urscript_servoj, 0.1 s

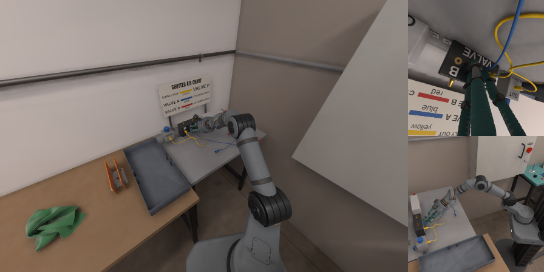R joints 36 -42 50 76 72 26 7, 831 92 58, 66 45 -61, -66 -6 -75, 28. Torso joints 672. Head -10 40. Camera 24 154 657, 76 -13 -64, -17 -99 0
servoj([0.6212, -0.7353, 0.8744, 1.3285, 1.2554, 0.4460, 0.1258])
rq_move(199)
set_torso([0.672])
set_head([-0.1708, 0.6908])

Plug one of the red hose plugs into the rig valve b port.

servoj([0.6343, -0.7472, 0.8558, 1.3476, 1.2578, 0.4469, 0.1220])
rq_move(179)
set_head([-0.1735, 0.6918])
